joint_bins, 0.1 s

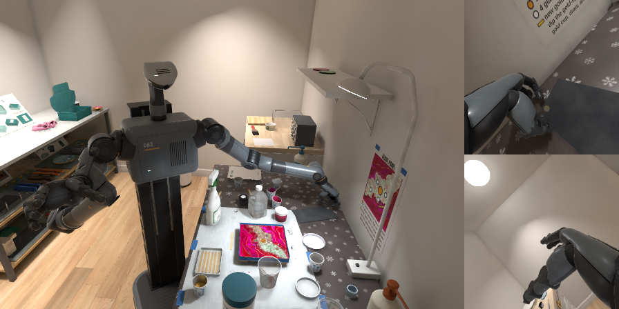R joints 8 37 -2 135 -25 -56 130, 561 -311 550, 94 32 7, 29 -92 26, 96, tips 17 -13 122, 29 106 123, 6 107 125, -18 107 121. L joints -5 46 38 55 44 -49 -10, 302 816 25, -2 -1 -100, -72 -69 2, 12, tips 17 -27 108, 26 -66 109, 6 -44 75, -13 -40 67. Torso joints 687. Base. Camera 1122 -243 881, -80 44 -42, 47 88 2

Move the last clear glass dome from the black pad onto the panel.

128 128 128 128 128 128 128 255 128 128 128 128 128 128 128 128 128 128 128 128 128 128 128 127 128 128 128 31 128 128 128 128 128 128 128 128 128 128 128 128 128 128 128 128
